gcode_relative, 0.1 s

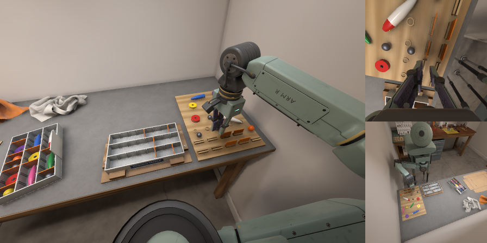R 523 -230 881, 0 1 -100, -97 -23 0, 16. Base. Head -14 46. Camera 234 -20 1261, 67 -17 -72, -24 -97 0

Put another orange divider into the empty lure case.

G91 G1 X0.6 Y-11.1 Z-2.9 A0.0 B0.2 C-3.4 S16.0
